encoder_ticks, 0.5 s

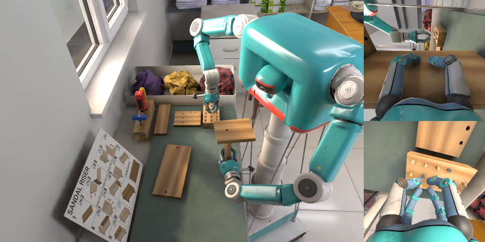R joints 19 73 -73 136 -143 70 48, 181 -321 110, -1 0 -100, -88 -47 1, 18, tips 0 -16 123, 15 0 123, 0 16 123, -16 0 123. L joints 34 25 -74 66 -25 62 99, 289 -8 142, -36 -93 -1, -66 26 -70, 19, tips 0 18 121, 20 0 122, 0 -14 122, -14 0 122. Torso joints 632. Base. Camera 755 663 1090, -27 -68 -68, -90 43 -7
2264,2879,1216,3599,424,2840,2589,18,0,-16,123,15,0,123,0,16,123,-16,0,123,2432,2330,1202,2798,1766,2749,3175,19,0,18,121,20,0,122,0,-14,122,-14,0,122,632,0,0,2048

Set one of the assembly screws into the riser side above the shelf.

2264,2880,1216,3598,425,2839,2588,18,0,-16,123,15,0,123,0,16,124,-16,0,123,2424,2310,1204,2757,1768,2766,3155,4,0,-10,100,-22,0,85,0,26,81,25,0,84,632,0,0,2048
